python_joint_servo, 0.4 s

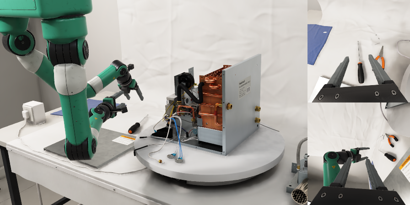R joints -47 -7 108 -60 -20 -32, 366 94 231, 86 51 0, 0 0 -100, 44. L joints -5 31 84 158 81 32, 544 242 164, 55 32 -77, 50 -86 0, 62. Torso joints 291. Base. Camera -479 -1183 689, 60 74 -30, 77 -64 -6
right.servo_j([-0.826, -0.130, 1.879, -1.046, -0.343, -0.551])
right.gripper.move(0.044)
left.servo_j([-0.089, 0.536, 1.463, 2.756, 1.413, 0.561])
left.gripper.move(0.062)
torso.move(0.291)
base.move(0.000, 0.000, 0.000)

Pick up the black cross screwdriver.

right.servo_j([-0.826, -0.130, 1.878, -1.047, -0.342, -0.549])
left.servo_j([-0.093, 0.494, 1.149, 2.701, 1.091, 0.723])
left.gripper.move(0.058)
